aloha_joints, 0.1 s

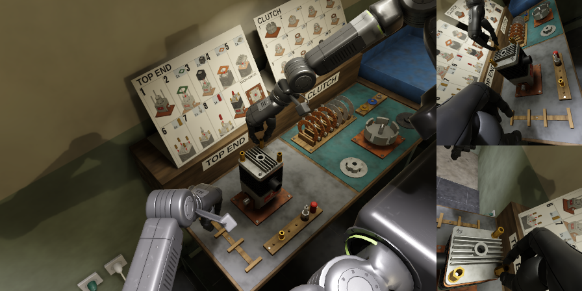R joints 125 23 -137 104 121 -19 -1, 462 -34 1082, 0 0 -100, 53 85 0, 1, tips 13 36 124, 18 58 125, 7 45 63, -10 42 56, -22 42 51. L joints 103 81 -101 129 102 -54 -16, 339 237 1092, -1 0 -100, -50 87 0, 13, tips 15 -27 124, 15 -67 126, 7 -43 74, -10 -40 66, -21 -39 60. Torso joints 392. Base. Camera -42 435 1787, 58 -37 -72, -62 -78 -10
[1.793, 1.413, -1.757, 2.243, 1.787, -0.950, -0.275, 0.13, 0.015, -0.027, 0.124, 0.015, -0.067, 0.126, 0.007, -0.043, 0.074, -0.010, -0.040, 0.066, -0.021, -0.039, 0.060, 2.189, 0.403, -2.395, 1.817, 2.106, -0.329, -0.022, 0.01, 0.013, 0.036, 0.124, 0.018, 0.058, 0.125, 0.007, 0.045, 0.063, -0.010, 0.042, 0.056, -0.022, 0.042, 0.051, 0.392, 0.000, 0.000, 0.000]

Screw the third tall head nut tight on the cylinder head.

[1.793, 1.414, -1.757, 2.243, 1.786, -0.949, -0.275, 0.13, 0.015, -0.028, 0.124, 0.015, -0.066, 0.126, 0.007, -0.043, 0.075, -0.010, -0.040, 0.066, -0.021, -0.039, 0.060, 2.313, 0.258, -2.561, 1.865, 2.036, -0.179, 0.300, 0.00, 0.017, 0.052, 0.118, 0.019, 0.043, 0.119, 0.007, 0.045, 0.063, -0.011, 0.042, 0.056, -0.021, 0.042, 0.051, 0.392, 0.000, 0.000, 0.000]
